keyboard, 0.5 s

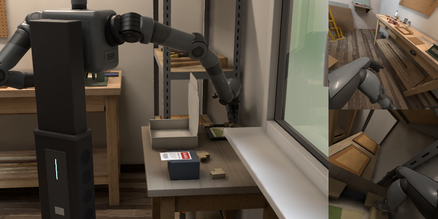R 342 658 2150, 7 100 2, 18 -4 98, 27, tips 17 16 123, 26 75 125, 6 44 74, -13 40 66. L -511 511 2171, 32 67 66, 94 -30 -15, 96, tips 17 13 122, 29 -106 123, 6 -107 125, -18 -107 121. Base. Camera 699, 0 27 96, 100 0 0

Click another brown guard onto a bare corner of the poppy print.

R> a1 r11 s1 z6 thumb 0 -8 0 index 1 8 0
